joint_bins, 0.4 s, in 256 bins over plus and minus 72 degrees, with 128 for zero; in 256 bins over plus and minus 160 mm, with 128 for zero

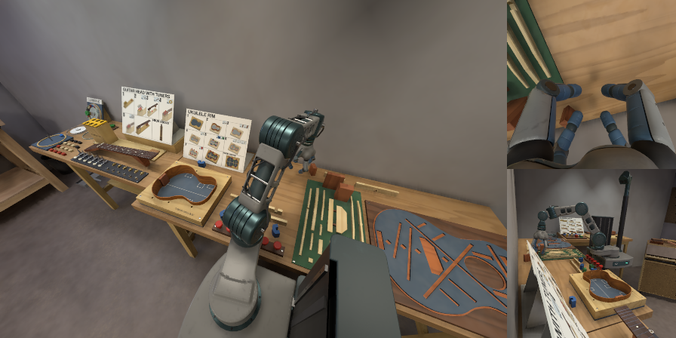R joints 81 27 27 85 -12 62 -38, -18 -606 109, 6 -11 -99, 51 -85 12, 54, tips 0 -36 157, 36 0 158, 0 36 157, -36 0 158. Torso joints 577. Base. Head -69 43. Camera -32 85 694, 26 -68 -68, -94 -35 0

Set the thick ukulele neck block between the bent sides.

128 128 128 128 128 128 128 86 128 128 128 128 128 128 128 128 128 128 128 128 128 75 128 128 128 128
